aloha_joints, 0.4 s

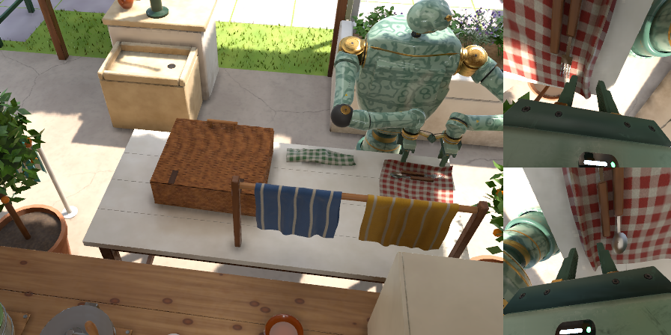R joints 78 8 -97 111 -143 105 162, 306 31 61, 0 1 -100, 100 0 0, 36. L joints 64 53 -83 135 98 -109 27, 308 191 59, 0 -1 -100, -100 -1 0, 36. Torso joints 360. Base. Camera 1769 -405 1474, -67 -10 -73, -14 99 0
[1.112, 0.923, -1.451, 2.359, 1.715, -1.902, 0.468, 0.33, 1.367, 0.140, -1.701, 1.943, -2.493, 1.830, 2.828, 0.33, 0.360, 0.000, 0.000, 0.000]

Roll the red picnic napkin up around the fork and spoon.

[1.119, 0.860, -1.471, 2.339, 1.715, -1.920, 0.519, 0.33, 1.362, 0.150, -1.708, 1.960, -2.501, 1.830, 2.837, 0.33, 0.360, 0.000, 0.000, 0.000]
